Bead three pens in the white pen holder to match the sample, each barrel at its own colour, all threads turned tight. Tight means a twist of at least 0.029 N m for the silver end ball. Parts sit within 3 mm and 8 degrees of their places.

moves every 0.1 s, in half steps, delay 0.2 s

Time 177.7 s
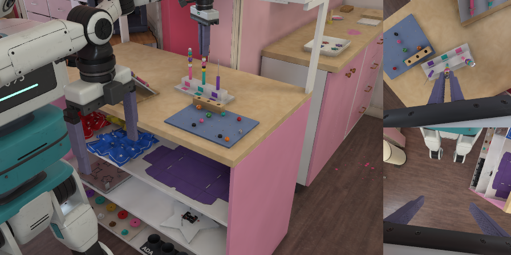C532 R455611403500600500556500583128e406551346 L511624585500600500452500588013e440567563

hold
hold
L500500500500492500500
L500500500500456500500
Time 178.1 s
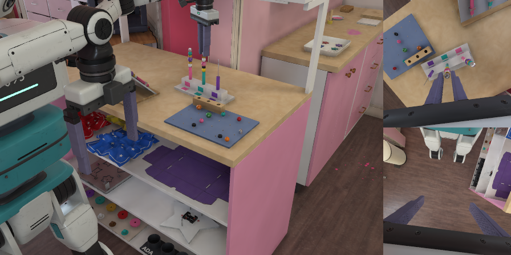C532 R455611403500600500556500583128e406551346 L512624585500600500452500587021e440567563

L500500500500416500500
L500500500500398500500e500500500
L500500500500394500500
L500500500500394500500
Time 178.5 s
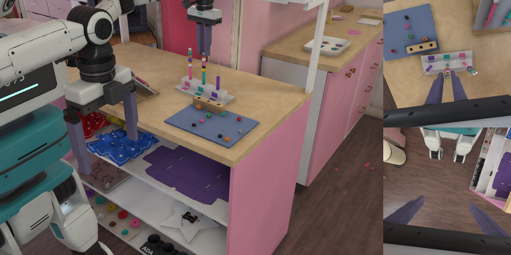C532 R455611403500600500556500583128e406551346 L511624585500600500420500559021e440566562

L500500500500394500500
L500500500500394500500e500500500
L500500500500392500500
L500500500498394499500
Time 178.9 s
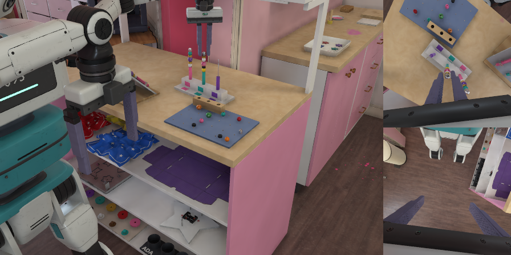C532 R455611403500600500556500583128e406551346 L511624585500600500401500483021e440566562

L500500500500394500500
L500500500500394500500e498498499
L501500498500402500500
L500500500500438500500
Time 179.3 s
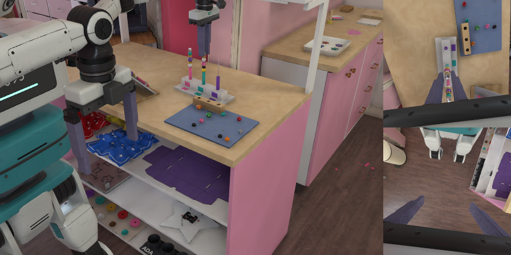C532 R455611403500600500556500583128e406551346 L511624585499600500444500417021e441565562

hold
hold
hold
L500500500500500500488
